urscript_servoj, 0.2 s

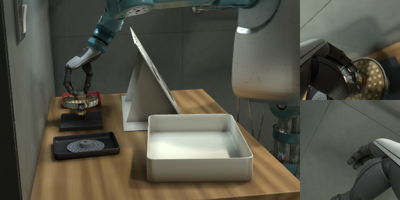R joints -15 28 -26 130 -45 -58 79, 402 -229 50, 54 1 -84, 78 -38 50, 70, tips 15 4 125, 21 89 125, 4 90 125. L joints 103 80 -119 106 49 -82 116, 415 540 108, 0 -1 -100, -19 -98 1, 21, tips 15 -29 124, 22 -65 125, 5 -66 125. Torso joints 333. Base. Camera -837 1308 465, 74 -62 -26, -65 -76 -2
servoj([-0.2644, 0.4887, -0.4613, 2.2679, -0.7860, -1.0111, 1.3790]) # right
rq_move(69) # right
set_thumb([0.015, 0.004, 0.125]) # right
set_index([0.021, 0.089, 0.125]) # right
set_middle([0.004, 0.090, 0.125]) # right
servoj([1.7929, 1.3974, -2.0695, 1.8552, 0.8590, -1.4263, 2.0175]) # left
rq_move(200) # left
set_thumb([0.015, -0.029, 0.124]) # left
set_index([0.022, -0.065, 0.125]) # left
set_middle([0.005, -0.066, 0.125]) # left
set_torso([0.333])
set_base([0.000, 0.000, 0.0000])

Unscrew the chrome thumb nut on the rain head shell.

servoj([-0.2661, 0.4892, -0.4611, 2.2686, -0.7868, -1.0100, 1.3801]) # right
rq_move(70) # right
set_thumb([0.015, 0.004, 0.124]) # right
servoj([1.7425, 1.2507, -2.0183, 1.6831, 1.0639, -1.6238, 2.3422]) # left
rq_move(239) # left
set_thumb([0.017, -0.044, 0.120]) # left
set_index([0.021, -0.054, 0.122]) # left
set_middle([0.005, -0.060, 0.123]) # left
set_base([0.000, 0.000, 0.0001])
